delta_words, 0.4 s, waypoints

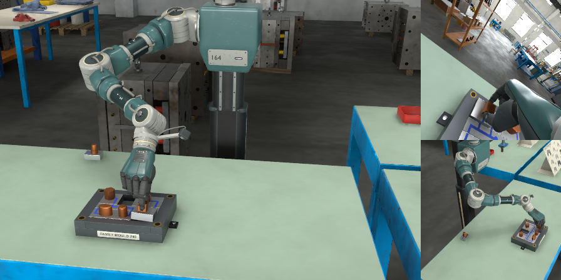R -165 614 1096, -2 99 -14, -15 -14 -98, 7, tips 15 32 124, 16 64 125, 7 45 62, -10 43 56, -22 41 51. Base. Camera 698, 0 37 93, 100 -1 0

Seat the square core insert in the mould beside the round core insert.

R left 3 down 10 near 5 tipaway 6 tipright 3 close 7t505539480i508459477m500500500r500500500l501500501 B500500500
